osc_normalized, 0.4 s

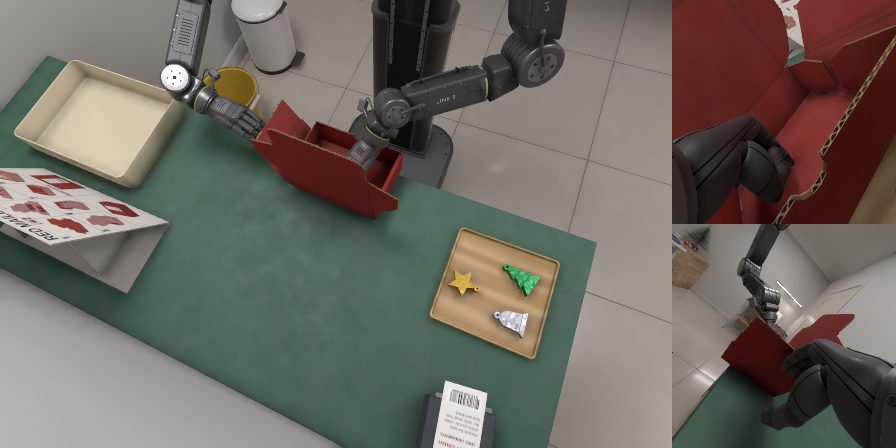R 394 -220 86, 5 52 -85, 8 85 52, 52, tips 13 7 104, 18 72 105, 3 72 105, -10 72 102, -23 74 92. L 389 23 13, 14 -6 -99, -91 38 -15, 0, tips 18 -37 68, 14 -42 105, 5 -36 62, -8 -34 55, -19 -32 50. Base. Camera 778 244 869, -29 -22 -93, -40 91 -9

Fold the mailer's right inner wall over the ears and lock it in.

[0.011, 0.268, 0.121, -0.073, -0.001, -0.002, -0.31, 0.000, 0.000, 0.000, 0.000, 0.000, 0.000, 0.000, 0.000, 0.000, 0.000, 0.000, 0.000, 0.000, 0.000, 0.000, 0.000, 0.000, 0.000, 0.000, 0.000, 0.000, 1.00, 0.000, 0.000, 0.000, 0.000, 0.000, 0.000, 0.000, 0.000, 0.000, 0.000, 0.000, 0.000, 0.000, 0.000, 0.000, 0.000, 0.000, 0.000]
